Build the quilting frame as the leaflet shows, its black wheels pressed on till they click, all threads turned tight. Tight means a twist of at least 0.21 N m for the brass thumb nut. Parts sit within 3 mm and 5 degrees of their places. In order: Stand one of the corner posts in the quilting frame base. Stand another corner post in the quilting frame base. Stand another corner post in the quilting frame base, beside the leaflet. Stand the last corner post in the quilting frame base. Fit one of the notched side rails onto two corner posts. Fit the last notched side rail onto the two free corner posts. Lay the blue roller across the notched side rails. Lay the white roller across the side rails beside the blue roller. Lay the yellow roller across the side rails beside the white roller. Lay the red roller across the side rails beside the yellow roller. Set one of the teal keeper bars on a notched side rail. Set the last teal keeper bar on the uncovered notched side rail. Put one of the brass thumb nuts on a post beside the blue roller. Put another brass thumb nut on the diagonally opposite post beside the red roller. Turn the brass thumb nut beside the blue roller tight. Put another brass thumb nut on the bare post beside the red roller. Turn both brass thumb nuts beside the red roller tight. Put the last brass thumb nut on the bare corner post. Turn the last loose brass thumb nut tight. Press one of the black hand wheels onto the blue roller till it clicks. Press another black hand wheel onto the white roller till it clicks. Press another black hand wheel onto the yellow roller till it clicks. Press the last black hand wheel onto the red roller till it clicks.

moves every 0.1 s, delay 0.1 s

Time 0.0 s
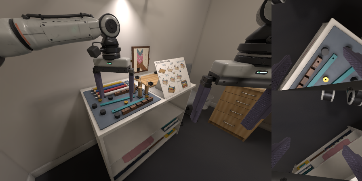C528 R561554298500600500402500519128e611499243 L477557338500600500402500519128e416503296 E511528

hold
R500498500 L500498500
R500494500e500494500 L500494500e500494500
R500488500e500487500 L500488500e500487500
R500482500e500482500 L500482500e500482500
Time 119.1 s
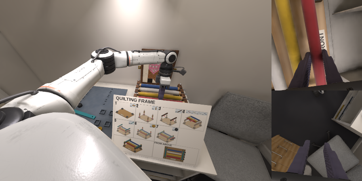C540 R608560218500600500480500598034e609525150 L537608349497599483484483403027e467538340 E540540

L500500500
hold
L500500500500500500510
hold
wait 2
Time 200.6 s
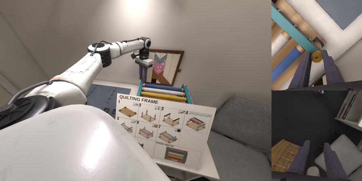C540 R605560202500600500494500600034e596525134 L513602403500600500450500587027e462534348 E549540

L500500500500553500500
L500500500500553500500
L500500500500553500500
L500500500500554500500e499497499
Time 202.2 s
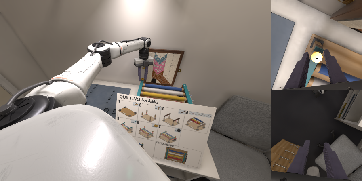C540 R605560202500600500494500600034e596525134 L513601403500600500586500552037e462534348 E549540

L500500500500447500500
L500500500500447500500
L500500500500447500500e499497499
L500500500500447500500
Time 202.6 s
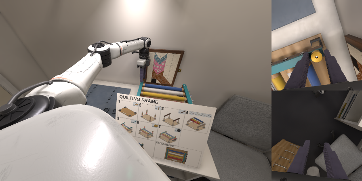C540 R605560202500600500494500600034e596525134 L513602403500600500523500597037e462534348 E549540

L500500500500447500500
L500501500500447500500
L500500500500447500500
L500500499500447500500e500497500
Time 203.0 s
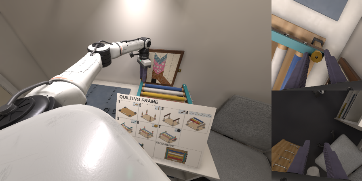C540 R605560202500600500494500600034e596525134 L513602403500600500447500585037e462534348 E549540

L500500500500447500500
L500500500500447500500
L500500500500447500500
L500500500500447499500e498497500
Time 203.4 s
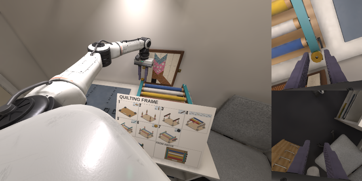C540 R605561202500600500494500600034e596525134 L513602403500600500402500521037e462534348 E549540

L500500500500447499500
L499499500500447500500
L500500500499447500500
L500500500499447500500
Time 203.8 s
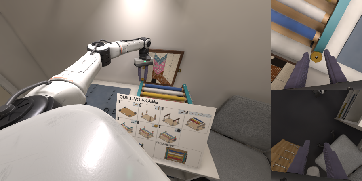C540 R605561202500600500494500600034e596525134 L513602403500600500417500445037e462534348 E549540

L500500500500447500500e500498500
L500500500500447500500
L500500500500447500500
L500500500500447500500e500497500
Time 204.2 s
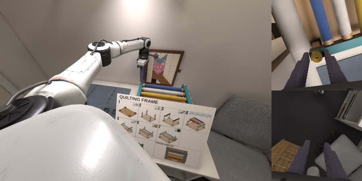C540 R605561202500600500494500600034e596525134 L513602403500600500481500402037e462533348 E549540

L500500500500450500500
L500499500500469500500
L500500500500489500500
hold
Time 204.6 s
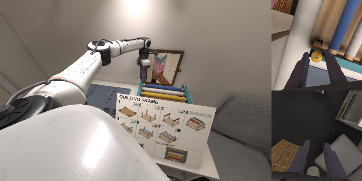C540 R605560202500600500494500600034e596525134 L513602403500600500529500404037e462532348 E549540

L500501500500500500463
L500500500
hold
hold
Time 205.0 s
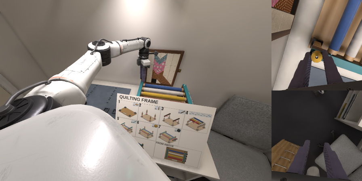C540 R605560202500600500494500600034e596525134 L513602403500600500529500404027e462533348 E549540

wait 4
L501499500
hold
hold
L500499500500523500500
L500499500500545500500
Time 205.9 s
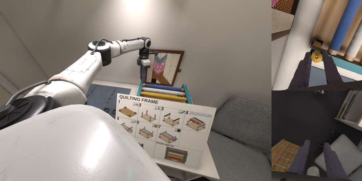C540 R605560202500600500494500600034e596525134 L513602403500600499525500403027e462533348 E549540

L500499500500553499500e499498500
L500499500500554499500
L500499500500555500500
L500499500500554500500
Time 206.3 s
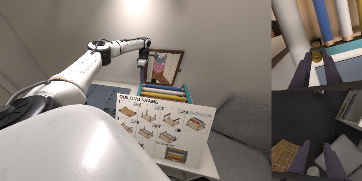C540 R605560202500600500494500600034e596525134 L513602403500600500448500414027e462533348 E549540

L500499500500554499500
L500499500500554499500e499498500
L500499500500554500500
L501499500500554500500
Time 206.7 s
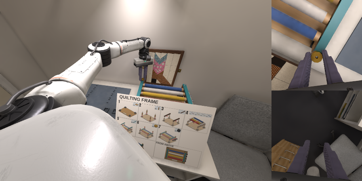C540 R605560202500600500494500600034e596525134 L513602403500600500402500479027e462533348 E549540

L500499500500555500500
L500499500500555499500
L500499500500554499500e499498500
L500499500500554500500
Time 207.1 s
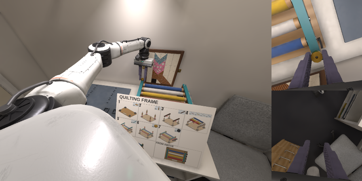C540 R605561202500600500494500600034e596525134 L513602403500600500418500557027e462534348 E549540

L500499500500554500500
L500499500500554500500
L500499500500555499500
L500499500500555500500e500500500
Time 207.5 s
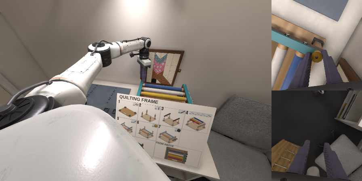C540 R605560202500600500494500600034e596525134 L513602403500600500484500599027e462534348 E549540

L500500500500555500500
L500500500500556500500
L499500500500556500500e500498500
L500500500500552500500
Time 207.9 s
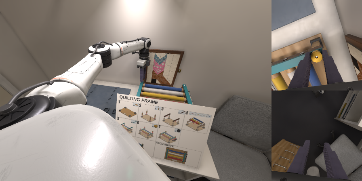C540 R605561202500600501494499600034e596525134 L513602403500600500560500580027e462535348 E549540

L500500500500533500500
hold
hold
hold
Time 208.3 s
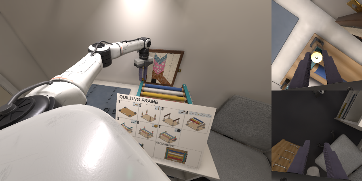C540 R605561202500600500494500600034e596525134 L513602403500600500586500551027e462535348 E549540

L500500500500501500510
hold
hold
hold
L500492499
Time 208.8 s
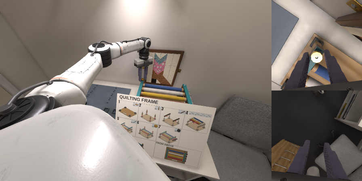C540 R605561202500600500494500600034e596525134 L513602403500600500586500551037e462535348 E549540

L500479498
L499474490
L496479475
L494488467500500500500
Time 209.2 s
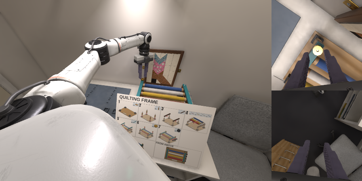C540 R605561202500600500494500600034e596525134 L512593398500600500586500550037e456531348 E549540

L495495468
L497499477
L499501489
hold
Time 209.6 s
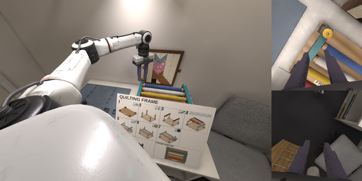C540 R605561202500600500494500600034e596525134 L511592388500600501586500550037e448531348 E549540

hold
L500500500
B500500504
B500500515
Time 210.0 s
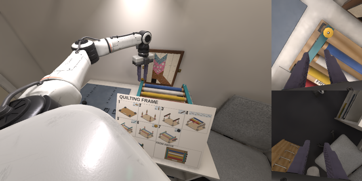C540 R605561202500600500494500600034e596525134 L511592388500600500586500550037e448531348 E549540

B500500531
L498500501 B500500546
R500500502 Le498496499 B500500558
B500500566
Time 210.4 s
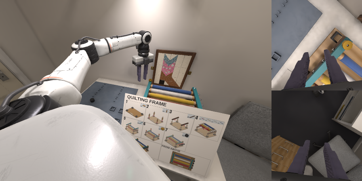C540 R605560202500600501494499600034e596525134 L511592388500600500586500550037e448530348 E549540

L499500500 B500500569
B500500569
B500500565
B500500556
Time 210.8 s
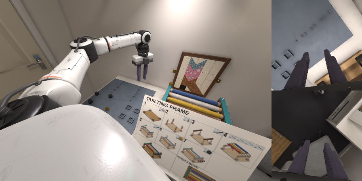C540 R606560202500600500494500600034e596525134 L510591388500600500586500550037e447530347 E549540

B500500544
R500500499 L501500499 B500500530
L502500500 B500500514
R500500499 L503500500
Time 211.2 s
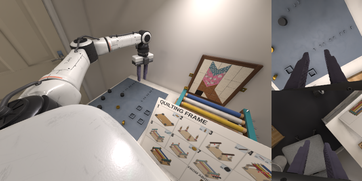C540 R605560202500600500494500600034e596525134 L511592388500600500586500550037e448530347 E549540

hold
hold
L499500500
hold
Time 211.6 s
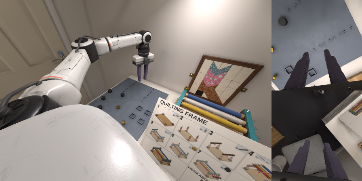C540 R605560202500600500494500600034e596525134 L511592388500600500586500550037e448530348 E549540

hold
hold
hold
Le500492499
Le501485498
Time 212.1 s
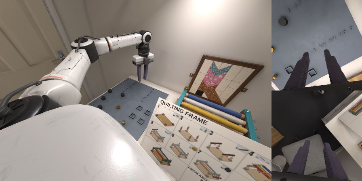C540 R605560202500600500494500600034e596525134 L511592388500600500586500550037e448529347 E549540

Le501483497
Le501484497
L500500500e502484497
Le504484497
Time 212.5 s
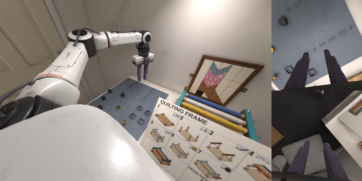C540 R605560202500600500494500600034e596525134 L511592388500600500586500550037e449522346 E549540

Le504484496
Le505483496
Le506483495
Le506484495
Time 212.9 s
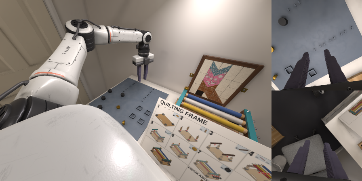C540 R605560202500600500494500600034e596525134 L511592388500600500586500550037e451514344 E549540

hold
hold
hold
hold
L494504488499495501500
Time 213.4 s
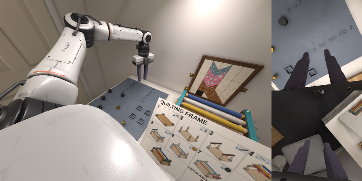C540 R605560202500600500494500600034e596525134 L511592388500600500586500550037e452512344 E549540

L488509475498490501500e476509501
L483512466498486501500e467519502
L481514462497484502507e466524501
L481515460497483502500e467526499
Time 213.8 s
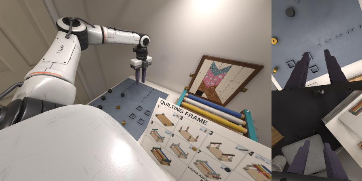C540 R605560202500600500494500600034e596525134 L505596377498600497577503564037e439519344 E549540

L480515459497483502500e468526497
L479515459496483502500e472521495
L480514459496483502500e476519494
L480515459496483502500e476517492
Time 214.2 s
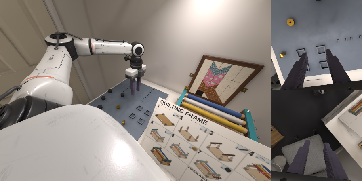C540 R605560202500600500494500600034e596525134 L497602359497600493558508581044e426528342 E549540

L480515459496483502500e477517491
L481516459496483502500e479515490
L481518459496483503500
L482520461497483502500
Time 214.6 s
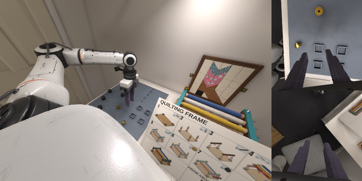C540 R605560202500600500494500600034e596525134 L488609341497599487536513593044e416535337 E549540

L483522464497485502500
L487521474497489502500
L493518484498493501500
L497511493
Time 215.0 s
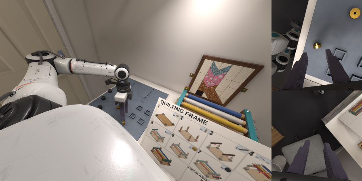C540 R605560202500600500494500600034e596525134 L482618328497599483516517597044e410539334 E549540

hold
hold
hold
hold
hold
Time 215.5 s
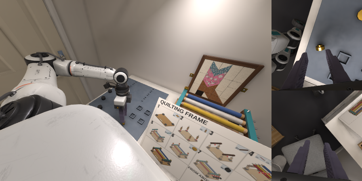C540 R605560202500600500494500600034e596525134 L481620327497598483515517597044e410540333 E549540

L500500500500499500500
hold
hold
L501511500
L501521500
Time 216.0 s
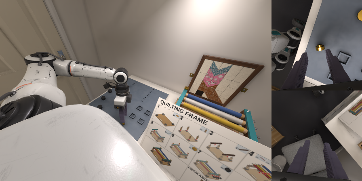C540 R605560202500600500494500600034e596525134 L482620327498598483514517597044e410540334 E549540

L501525501
L500524500
L500521500
L500516500500500500460
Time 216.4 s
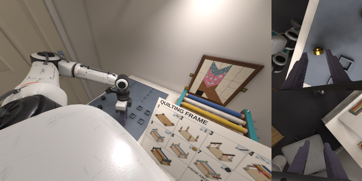C540 R605560202500600500494500600034e596525134 L482631327497598483514518597044e413539336 E549540

L500510500500500500460
L500504500500500499460
hold
hold
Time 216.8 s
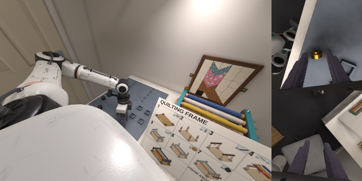C540 R605560202500600500494500600034e596525134 L482635327498598482514518597040e414540336 E549540

L501500500500500500471
hold
hold
hold
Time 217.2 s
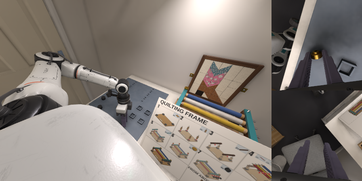C540 R605560202500600500494500600034e596525134 L482635327498598482514518597027e414540336 E549540

L503487502500500498500
L507475505499501495500
L515473511498501490500
L524478516496501486500
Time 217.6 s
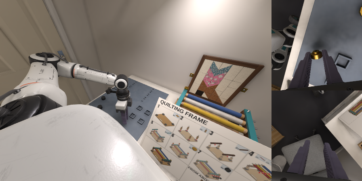C540 R605560202500600501494499600034e596525134 L485626329506598481517518597027e410540333 E549540

L529483520496501483500
L530486520496501482500
L530488520496501482500
L531488519496501482500
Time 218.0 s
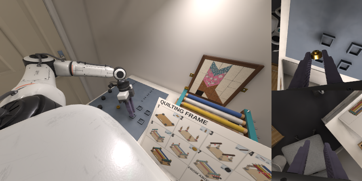C540 R605560202500600501494500600034e596525134 L498620338530592474523519595027e409540333 E549540

L532488518497502482500
L532488517497502483500
L532487516496501483500
L533485514496501482500
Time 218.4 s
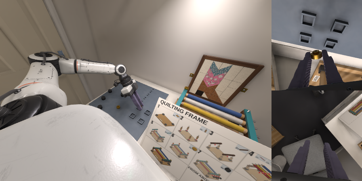C540 R605560202500600500494500600034e596525134 L512615345551579468530518593027e413539335 E549540

L535484512497501482500
L535483509497501482500
L535482504496501482500
L535481500496501482500
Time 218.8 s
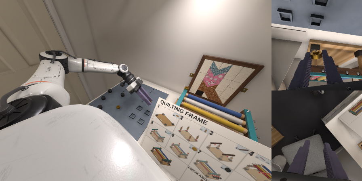C540 R605560202500600500494500600034e596525134 L527607349570561463537514592027e419539339 E549540

L534481494496501482500
Re500500500 L533480490496501483500e510513504
L527483488497501485500e506520501
L520487487497501487500e501524498
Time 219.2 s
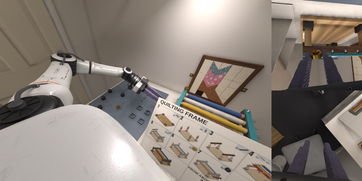C540 R605560202500600500494500600034e596525134 L541600345581540458542510590027e424545341 E549540

L518487486497500488500e501527497
L518486484497501487500e500529495
L518486481497501486500e502531494
L518487479496501485500e504535492
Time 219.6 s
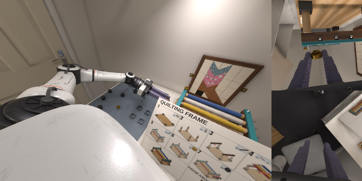C540 R605560202500600500494500600034e596525134 L549594338587522456544505589027e424557340 E549540

L519489477496501484500e506540489
L517495479497501486500e508540488
L511505486498500490500e508535487
L506509493498500494500e506525489
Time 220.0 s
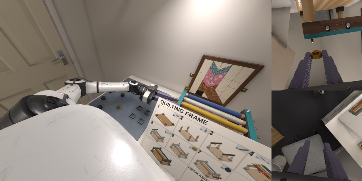C540 R605560202500600500494500600034e596525134 L556592330589503454546501589027e427573335 E549540

L502506497499500497500
hold
hold
L500504499
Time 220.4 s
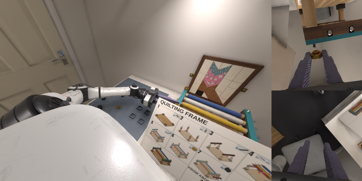C540 R605560202500600500494500600034e596525134 L556594329589500454546500589027e428577333 E549540

L500508498
L500510498e502510495
L500508499e502510495
L500505500
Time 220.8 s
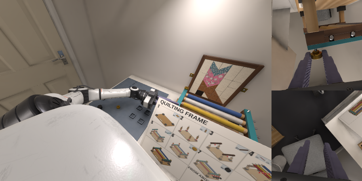C540 R605560202500600500494500600034e596525134 L556597328589500454546500589027e429580331 E549540

hold
hold
E492500
E469500
E437500
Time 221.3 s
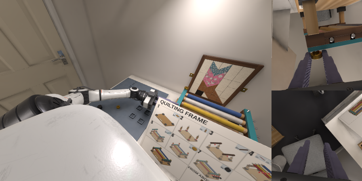C540 R606560204500600500493500600034e598525136 L555598329590500456544500590027e427580330 E548540

E404500
E381500
E372500
E379500
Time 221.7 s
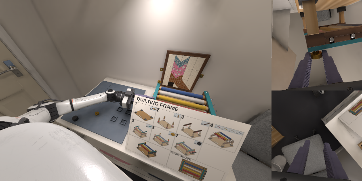C540 R607560248500600500454500589034e626525183 L510597343600500495505500600027e393580294 E524540

E402500
E437500
hold
hold
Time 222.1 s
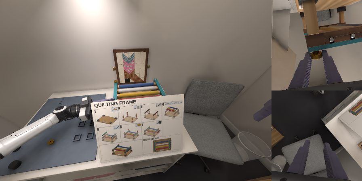C540 R591560289500600500423500564034e634525236 L465597339594500534466500594027e376580247 E501540

hold
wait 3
L500500500500500500510
hold
hold
